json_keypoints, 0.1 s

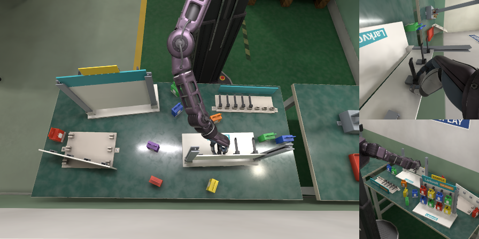R 591 -277 151, 63 -15 -76, 26 97 2, 18, tips 13 18 104, 13 59 105, 6 37 57, -9 34 50, -18 33 45. Base. Camera 659 -509 920, -32 14 -94, 30 95 4
{"arm": {"points": [515.1, -259.1, 242.0, 586.1, -295.3, 150.3, 595.8, -259.0, 151.2], "thumb": [13.0, 18.2, 104.3], "index": [13.0, 59.4, 105.3], "middle": [5.9, 37.2, 56.7], "ring": [-8.6, 33.9, 49.9], "little": [-18.4, 33.5, 45.4]}, "base": [0.0, 0.0, 0.000]}

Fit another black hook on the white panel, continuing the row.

{"arm": {"points": [511.6, -257.5, 247.1, 582.6, -293.6, 155.5, 592.3, -257.3, 156.4], "thumb": [12.8, 17.5, 104.4], "index": [13.0, 58.8, 105.0], "middle": [4.9, 37.2, 61.7], "ring": [-8.7, 34.3, 52.3], "little": [-17.3, 33.5, 48.7]}, "base": [-0.1, -0.1, 0.000]}
